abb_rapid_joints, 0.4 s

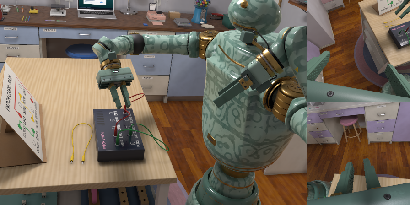R joints 88 36 -70 93 139 -72 155, 509 -5 1064, -7 82 -57, 100 8 0, 21. L joints 97 70 -26 135 -121 129 -26, 360 288 1227, 63 -27 -73, -62 -74 -26, 110. Torso joints 280. Base. Camera 838 908 1604, -38 -79 -48, -92 38 10
T_ROB_R: MoveAbsJ [87.8,35.8,-69.7,93.5,138.6,-72.0,154.6], vmax, fine, tool0;
T_ROB_R: g_MoveTo 20.7;
T_ROB_L: MoveAbsJ [97.3,70.4,-25.6,134.9,-121.4,129.0,-25.7], vmax, fine, tool0;
T_ROB_L: g_MoveTo 110.0;
Set_torso [279.9];
Set_base [0.0,0.0,0.0];

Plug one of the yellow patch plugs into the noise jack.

T_ROB_R: MoveAbsJ [85.3,35.0,-68.2,87.8,140.6,-77.1,144.6], vmax, fine, tool0;
T_ROB_L: MoveAbsJ [97.1,70.5,-25.6,134.8,-121.4,128.9,-25.7], vmax, fine, tool0;
Set_base [0.0,0.1,0.0];
